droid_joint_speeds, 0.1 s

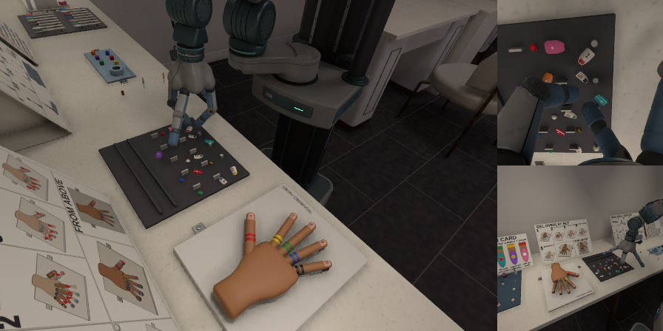R joints 40 -45 -3 140 -3 37 -109, 451 -72 68, 9 4 -100, -44 90 0, 10, tips 0 -14 156, 124 0 139, 0 15 156, -123 0 139. Torso joints 540. Base. Camera 860 379 510, -60 -38 -70, -61 79 9

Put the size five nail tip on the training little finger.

[0.02, -0.02, 0.04, 0.01, 0.00, -0.05, -0.01, 0.95, 0.000, -0.051, 0.030, 0.016, 0.000, -0.016, 0.000, 0.073, 0.037, -0.026, 0.000, -0.027, 0.000, 0.000, 0.000, 0.00]
